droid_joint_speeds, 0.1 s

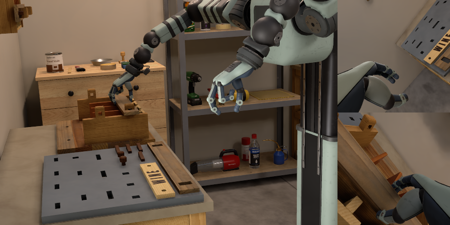R joints 130 83 21 87 25 2 -78, 460 -546 131, 0 -1 -100, 99 -15 0, 51, tips 13 7 105, 20 70 106, 5 70 105, -8 37 47. L joints 152 22 -25 119 -19 1 -40, 473 346 270, 0 0 -100, -98 19 0, 35, tips 13 -16 104, 20 -63 105, 5 -63 105, -8 -34 55. Torso joints 831. Base. Camera 1040 1363 540, -37 -90 -23, -92 39 -5

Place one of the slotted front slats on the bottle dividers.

[-0.09, -0.05, -0.02, -0.03, -0.10, -0.02, 0.05, 0.55, 0.002, -0.010, 0.000, 0.000, 0.000, 0.000, 0.000, 0.000, 0.000, 0.000, 0.000, 0.000, -0.01, -0.01, 0.01, -0.01, 0.01, 0.00, 0.01, 0.57, 0.000, 0.000, 0.000, 0.000, 0.000, 0.000, 0.000, 0.000, 0.000, 0.000, 0.000, 0.000, 0.000, 0.000, 0.000, 0.00]
